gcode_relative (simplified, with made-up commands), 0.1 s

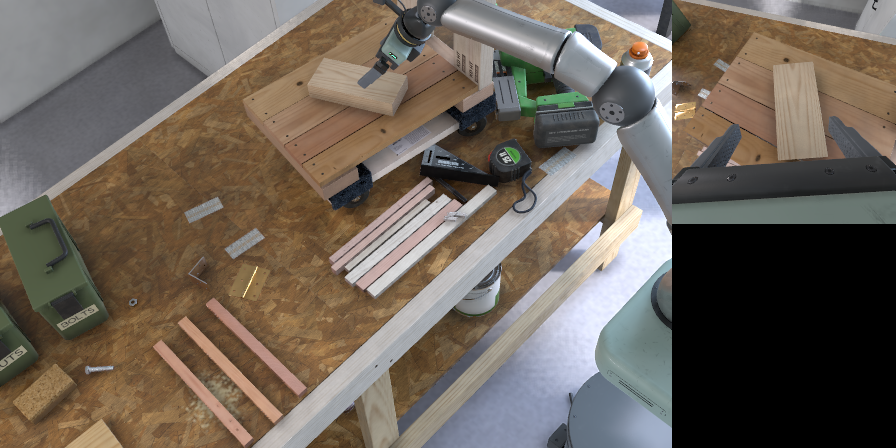R 748 160 1225, 57 24 -79, 38 -92 0, 110. Base. Camera -178 961 2347, 49 -33 -80, -68 -72 -12

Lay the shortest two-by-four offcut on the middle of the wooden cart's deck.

M2
